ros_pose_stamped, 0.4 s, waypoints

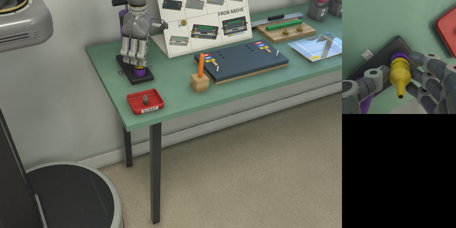R 457 46 94, 0 0 -100, -71 -70 0, 31, tips 0 -27 176, 30 24 178, 0 28 178, -30 24 178. Base. Camera 28 -953 792, 37 65 -67, 88 -47 3
pose: {position: {x: 0.4568, y: 0.0464, z: 0.0936}, orientation: {x: 0.923, y: -0.386, z: 0.000, w: 0.002}}
gripper: {position: 0.0313}
thumb: {thumb_x: 0.0000, thumb_y: -0.0269, thumb_z: 0.1762}
index: {index_x: 0.0303, index_y: 0.0241, index_z: 0.1781}
middle: {middle_x: 0.0000, middle_y: 0.0278, middle_z: 0.1784}
ring: {ring_x: -0.0303, ring_y: 0.0237, ring_z: 0.1780}
base: {forward: 0.0000, left: 0.0000, turn_left: 0.000}

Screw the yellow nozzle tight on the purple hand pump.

pose: {position: {x: 0.4574, y: 0.0468, z: 0.0935}, orientation: {x: 0.886, y: -0.463, z: 0.001, w: -0.002}}
gripper: {position: 0.0131}
thumb: {thumb_x: 0.0000, thumb_y: -0.0090, thumb_z: 0.1678}
index: {index_x: 0.0303, index_y: 0.0179, index_z: 0.1749}
middle: {middle_x: 0.0000, middle_y: 0.0175, middle_z: 0.1748}
ring: {ring_x: -0.0303, ring_y: 0.0176, ring_z: 0.1748}
